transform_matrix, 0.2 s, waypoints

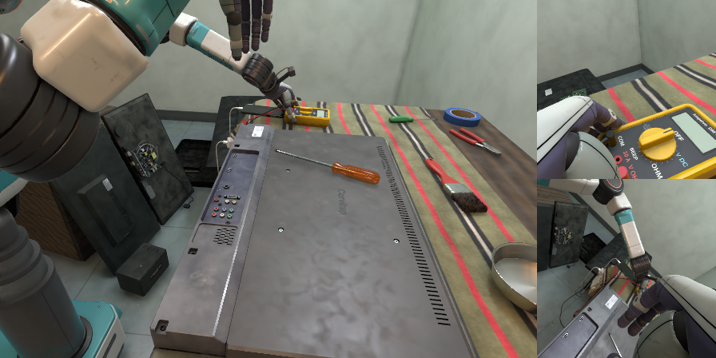R 560 50 1080, 1 0 -100, -9 100 0, 30, tips 15 25 122, 21 70 123, 4 70 123, -12 71 120, -28 73 107. L 667 539 775, 49 -5 -87, -9 -100 0, 81, tips 15 -1 123, 21 -98 121, 3 -96 123, -13 -97 119, -28 -95 102. Camera 647 -491 1193, -5 83 -55, 100 8 3
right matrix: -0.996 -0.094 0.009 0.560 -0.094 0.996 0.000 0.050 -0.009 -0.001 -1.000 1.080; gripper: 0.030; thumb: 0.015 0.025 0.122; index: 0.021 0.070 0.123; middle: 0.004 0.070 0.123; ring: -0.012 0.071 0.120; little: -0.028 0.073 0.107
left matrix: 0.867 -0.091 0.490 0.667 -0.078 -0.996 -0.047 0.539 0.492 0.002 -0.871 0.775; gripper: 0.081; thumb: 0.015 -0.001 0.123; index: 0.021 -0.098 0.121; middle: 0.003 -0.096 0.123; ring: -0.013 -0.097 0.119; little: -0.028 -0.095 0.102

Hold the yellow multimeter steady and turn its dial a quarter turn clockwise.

right matrix: -0.987 -0.154 0.034 0.556 -0.155 0.988 -0.010 0.058 -0.032 -0.015 -0.999 1.077
left matrix: 0.867 -0.091 0.489 0.667 -0.078 -0.996 -0.047 0.538 0.492 0.002 -0.871 0.788; gripper: 0.066; thumb: 0.019 -0.053 0.110; index: 0.020 -0.074 0.123; middle: 0.004 -0.078 0.122; ring: -0.012 -0.088 0.120; little: -0.027 -0.094 0.103
